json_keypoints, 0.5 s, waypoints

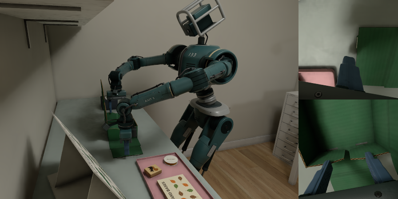R 519 -103 83, 1 2 -100, 100 -7 1, 63. L 566 295 37, -2 0 -100, -28 -96 1, 0. Base. Camera 769 1066 532, -35 -89 -30, -93 36 2
{"right": {"points": [517.6, -105.8, 202.6, 477.7, -100.4, 82.3, 560.2, -106.1, 83.1]}, "left": {"points": [568.4, 294.6, 156.7, 563.1, 285.0, 36.8, 568.8, 304.1, 36.7]}, "base": [0.0, 0.0, 0.000]}

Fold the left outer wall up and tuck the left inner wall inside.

{"right": {"points": [521.2, -107.3, 187.5, 477.4, -102.2, 68.1, 562.1, -107.9, 67.0]}, "left": {"points": [572.3, 286.3, 129.3, 566.2, 276.1, 9.5, 572.4, 295.4, 9.3]}}
